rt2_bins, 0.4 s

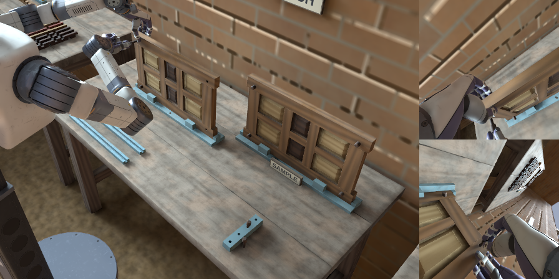R 643 87 270, 96 -22 -16, 13 89 -43, 0, tips 15 40 124, 24 53 125, 6 57 125, -10 40 66, -21 39 59. L 702 53 284, -3 -1 -100, -97 24 3, 21, tips 15 -28 124, 21 -64 126, 4 -64 126, -12 -64 122, -27 -62 109. Base. Camera -447 -1008 1098, 63 40 -66, 55 -84 1

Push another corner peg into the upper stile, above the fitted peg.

0 137 124 129 127 128 127 255 128 129 128 128 126 128 128 127 128 128 128 126 128 128 126 123 129 126 129 130 129 239 128 128 128 128 128 128 128 128 128 128 128 128 128 128 128 128 128 128
